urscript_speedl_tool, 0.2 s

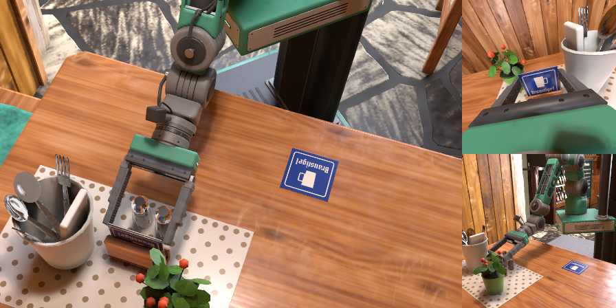R -109 929 435, -30 32 -90, -95 0 31, 92. Camera 1018, 4 85 53, 100 -4 0

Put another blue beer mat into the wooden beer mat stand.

speedl(in_tool([-0.011, 0.002, 0.003, 0.00, 0.00, 0.00]), a=5)
rq_move(47)
